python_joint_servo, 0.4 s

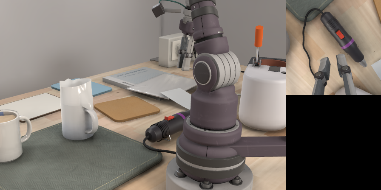R joints -33 23 -60 92 -71 61 -68, 241 25 1105, -1 14 -99, 93 35 4, 12. Camera -676 157 1340, 94 -3 -33, -3 -100 0
arm.servo_j([-0.585, 0.403, -1.040, 1.605, -1.234, 1.072, -1.189])
arm.gripper.move(0.012)

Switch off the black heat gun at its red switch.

arm.servo_j([-0.150, 0.579, -0.733, 1.725, -1.248, 0.786, -1.238])
arm.gripper.move(0.000)
